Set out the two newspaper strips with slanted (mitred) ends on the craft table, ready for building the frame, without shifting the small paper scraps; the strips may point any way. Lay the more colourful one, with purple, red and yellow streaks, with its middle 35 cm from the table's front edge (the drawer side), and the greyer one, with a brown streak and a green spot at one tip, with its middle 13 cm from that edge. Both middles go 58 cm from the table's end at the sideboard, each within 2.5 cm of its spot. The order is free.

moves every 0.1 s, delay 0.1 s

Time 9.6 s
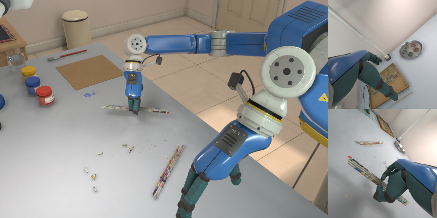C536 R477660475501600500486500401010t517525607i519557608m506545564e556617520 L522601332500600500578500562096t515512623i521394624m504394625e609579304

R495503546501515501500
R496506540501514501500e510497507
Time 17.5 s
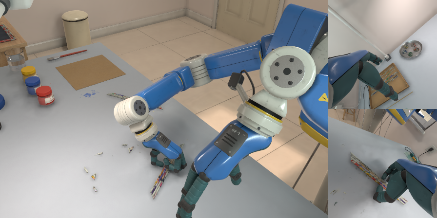C536 R506672413500600500592500462013t517524606i518560607m507544574e529627483 L522601332500600500578500562096t515512623i521394624m504394625e609579305

Ri500495500
Ri500495500
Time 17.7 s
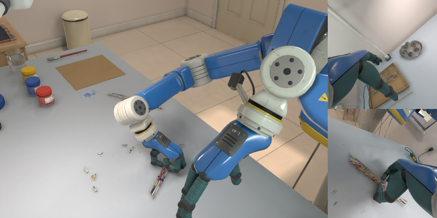C536 R506672413500600500592500462012t517523606i518557607m507544574e529627483 L522601332500600500578500562096t515512623i521394624m504394625e609579305

Ri500496501
Ri500496500
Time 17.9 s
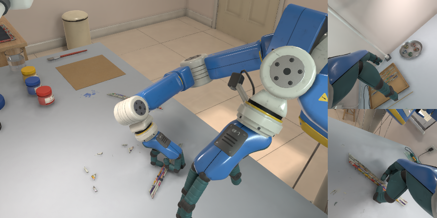C536 R506672413500600500592500462012t517523606i519555608m507544574e529627483 L522601332500600500578500562096t515512623i521394624m504394625e609579305

Rt500502499i500499499
Rt500505499i500498498m500500497
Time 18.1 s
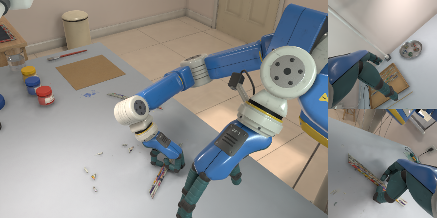C536 R506672413500600500592500462012t517523607i519555608m507544574e529627483 L522601332500600500578500562096t515512623i521394624m504394625e609579305

R500498500
R501494500t500503499m500500497
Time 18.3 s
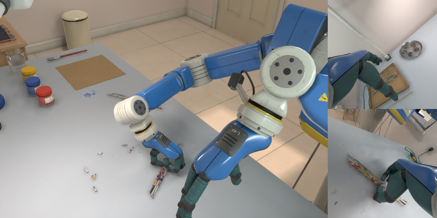C536 R505672413500600500592500462010t517525607i518557608m507544572e529627483 L521601332500600500578500562096t515512623i521394624m504394625e608579305

R501489500i501496498m500500497
R501484500m500500497
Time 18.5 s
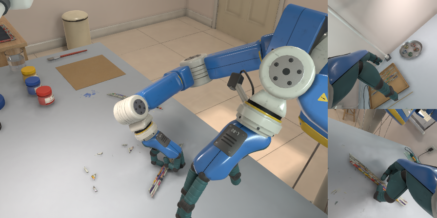C536 R505670413500600500592500462010t517525607i518557608m507544570e529626483 L521601332500600500578500562096t515512623i521394624m504394625e608579305

R501481500
R501481500m500500497e494485503
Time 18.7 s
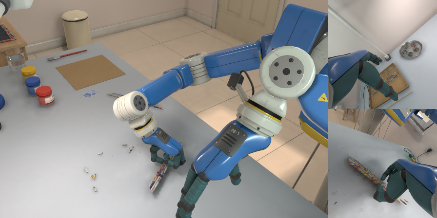C536 R505667413500600500592500462010t517525606i519557608m507544568e529625484 L521601332500600500578500562096t515512623i521394624m504394625e609579305

R501485500e493484503
Rm500500497e496490501
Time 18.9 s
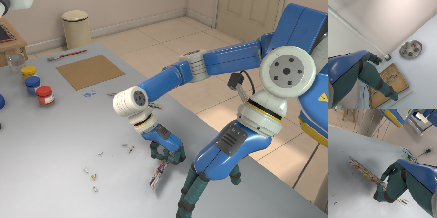C536 R505663413499600500592500462010t517525606i519557608m507544567e527621485 L521601332500600500578500562096t515512623i521394624m504394625e609579305

hold
hold
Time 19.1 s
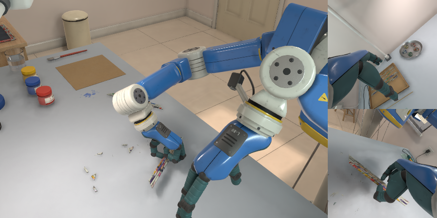C536 R505663413500600500592500462010t517525606i519557608m507544565e527620485 L521601332500600500578500562096t515512623i521394624m504394625e609579305

hold
R497496503500501500500
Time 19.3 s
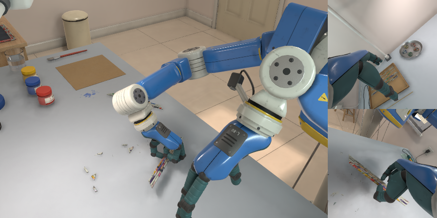C536 R505663413500600500592500462010t517525606i519557608m507544565e527620485 L521601332500600500578500562096t515512623i521394624m504394625e609579305

R491494507500504500500
R485493511500509500500
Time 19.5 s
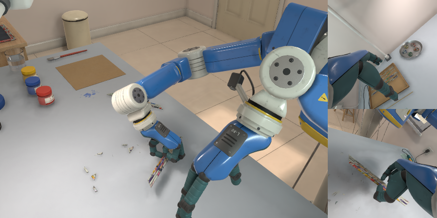C536 R503662414500600500592500460010t517525606i519557608m507544565e527620485 L521601332500600500578500562096t515512623i521394624m504394625e609579305

R482494514500513500500
R480494516500516500500
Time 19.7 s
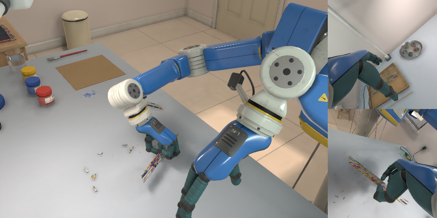C536 R499661417500600500588500452010t517525606i519557608m507544565e527618487 L521601332500600500578500562096t515512623i521394624m504394625e609579305

R479495517500518500500
R479495516500519500500
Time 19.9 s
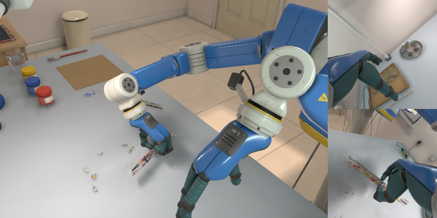C536 R495661420500600500580500441010t517525606i519557608m507544565e528617490 L521601332500600500578500562096t515512623i521394624m504394625e609579305

R479496516500519501500
R478497516500519501500
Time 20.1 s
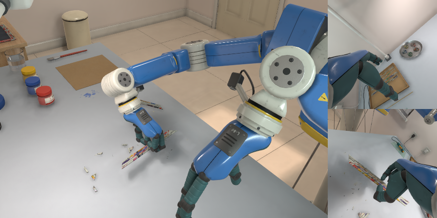C536 R490660424500600500571500430010t517525606i519557608m507544565e529616492 L521601332500600500578500562096t515512623i521394624m504394625e609579305

R478498517500519500500
R478498517500518500500
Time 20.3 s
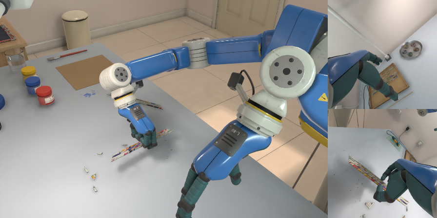C536 R485660427500600500561500421010t517525606i519557608m507544565e530615494 L521601332500600500578500562096t515512623i521394624m504394625e609579305

R479498516500518501500
R479498515500519501500
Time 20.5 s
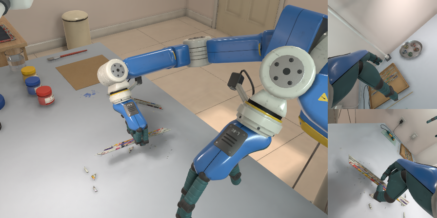C536 R480660431500600500550500413010t517525606i519557608m507544565e531615496 L521601332500600500578500562096t515512623i521394624m504394625e609579304

R479498516500519500500
R479498517500518500500
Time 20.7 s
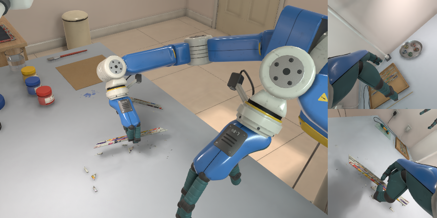C536 R475660434500600500537500407010t517525606i519557608m507544565e532614497 L521601332500600500578500562096t515512623i521394624m504394625e609579304

R479498517500518501500
R478498516500519501500e501494505
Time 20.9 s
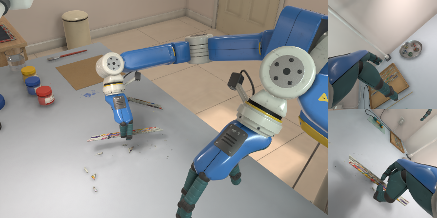C536 R470660438500600500524500403010t517525606i519557608m507544565e533614499 L521601332500600500578500562096t515512623i521394624m504394625e609579304

R478498516500519501500
R479498516500518500500
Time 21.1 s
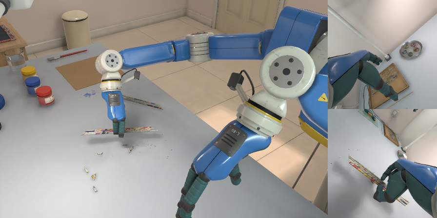C536 R465660441500600500511500401010t517525606i519557608m507544565e533612500 L521601332500600500578500562096t515512623i521394624m504394625e609579304

R479498516500518500500
R479498516500519501500
